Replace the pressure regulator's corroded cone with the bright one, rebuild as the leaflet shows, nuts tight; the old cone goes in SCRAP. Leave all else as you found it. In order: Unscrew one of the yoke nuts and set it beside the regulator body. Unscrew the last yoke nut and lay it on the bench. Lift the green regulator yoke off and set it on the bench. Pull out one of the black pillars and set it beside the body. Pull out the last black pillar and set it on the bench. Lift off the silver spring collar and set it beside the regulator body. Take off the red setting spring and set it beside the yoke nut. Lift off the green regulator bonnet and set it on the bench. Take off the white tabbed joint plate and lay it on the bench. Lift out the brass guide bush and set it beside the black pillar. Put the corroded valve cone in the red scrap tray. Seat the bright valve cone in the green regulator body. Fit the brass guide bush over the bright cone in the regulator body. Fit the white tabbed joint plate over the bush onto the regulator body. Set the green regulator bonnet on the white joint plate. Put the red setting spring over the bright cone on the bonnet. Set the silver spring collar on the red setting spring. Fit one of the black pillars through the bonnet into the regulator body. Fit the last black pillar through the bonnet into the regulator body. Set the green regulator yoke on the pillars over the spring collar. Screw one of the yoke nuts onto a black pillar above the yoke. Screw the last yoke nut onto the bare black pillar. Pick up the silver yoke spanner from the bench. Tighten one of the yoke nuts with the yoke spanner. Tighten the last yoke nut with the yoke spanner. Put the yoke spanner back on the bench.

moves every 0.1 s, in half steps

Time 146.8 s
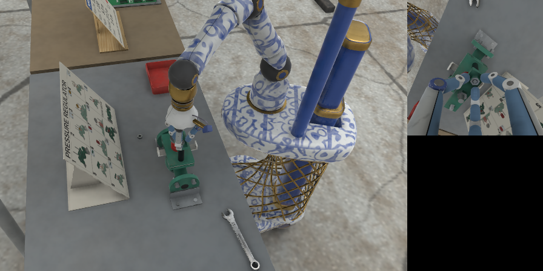C549 R498709427500600500403500474024t500480647i517510646m483510647e543633495

R500500500500612500500e510498492
R500500500500612500500
R500500500500612500500
R500500500500614500500
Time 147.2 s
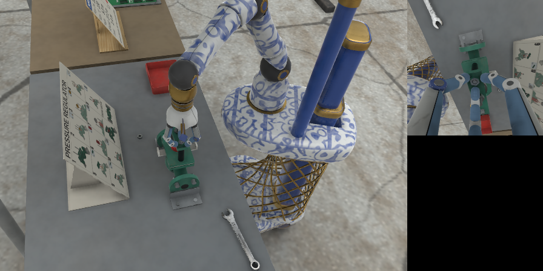C549 R498709427500600500416500554024t500480647i517510646m483510647e546633492

R501500502500614500500
R501498502500612500500
R500498500500612500500
R500500500500606500500
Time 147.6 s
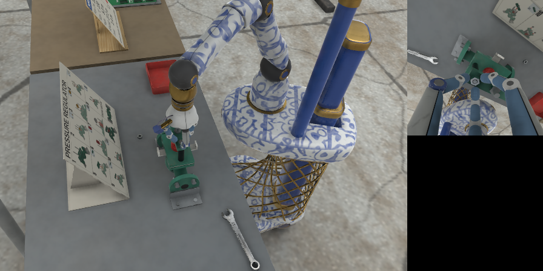C549 R498709427500600500483500599024t500480647i517510646m483510647e549632490

R500500500500566500500
R500500500500524500500
hold
hold
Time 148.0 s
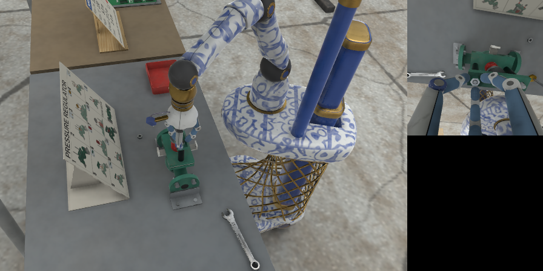C549 R498709427500600500513500599024t500480647i517510646m483510647e550632489

hold
R501500502500496500500t500506500i496497500m505497500
R501502502500486500500
R500502500500448500500t500506500m505497500
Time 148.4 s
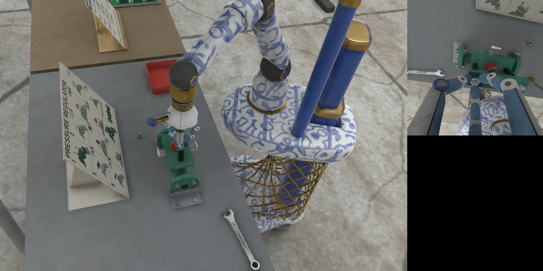C549 R498710427500600500504500600016t500485647i514508647m486508647e550632490

R500502500500410500500t500506500i496498500m505497500
R500500500500390500500t500501499i496498500m501500499
R500500500500388500500t500504498i497498498m505498497
R498502501500388500500t500507496i494496496m509495495e482504515
